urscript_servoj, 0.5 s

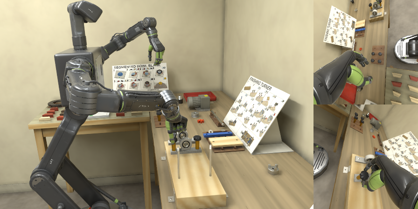R joints 73 77 -86 105 112 -52 -50, 419 -305 933, -1 1 -100, 42 91 0, 18, tips 9 24 123, 17 68 125, 7 45 63, -10 43 56, -22 42 51. L joints 117 68 -88 108 111 -95 -7, 380 298 1173, -21 28 -94, -58 74 34, 40, tips 15 -19 124, 23 -75 126, 6 -74 125, -10 -41 66, -21 -39 60. Torso joints 454. Base. Camera 303 -1345 1407, 5 95 -29, 100 -7 -5
servoj([1.2735, 1.3491, -1.5006, 1.8243, 1.9519, -0.9008, -0.8729]) # right
rq_move(208) # right
set_thumb([0.009, 0.024, 0.123]) # right
set_index([0.017, 0.068, 0.125]) # right
set_middle([0.007, 0.045, 0.063]) # right
set_ring([-0.010, 0.043, 0.056]) # right
set_little([-0.022, 0.042, 0.051]) # right
servoj([2.0458, 1.1817, -1.5376, 1.8849, 1.9364, -1.6626, -0.1272]) # left
rq_move(148) # left
set_thumb([0.015, -0.019, 0.124]) # left
set_index([0.023, -0.075, 0.126]) # left
set_middle([0.006, -0.074, 0.125]) # left
set_ring([-0.010, -0.041, 0.066]) # left
set_little([-0.021, -0.039, 0.060]) # left
set_torso([0.454])
set_base([0.000, 0.000, 0.0000])

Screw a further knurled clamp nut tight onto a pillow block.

servoj([1.3150, 1.3667, -1.4631, 1.8479, 1.9558, -0.9640, -0.8289]) # right
rq_move(185) # right
set_thumb([0.015, 0.018, 0.124]) # right
set_index([0.016, 0.074, 0.126]) # right
set_middle([0.007, 0.044, 0.074]) # right
set_ring([-0.010, 0.040, 0.064]) # right
set_little([-0.022, 0.040, 0.058]) # right
set_thumb([0.014, -0.019, 0.124]) # left
set_ring([-0.010, -0.041, 0.065]) # left
set_base([0.000, 0.000, 0.0001])
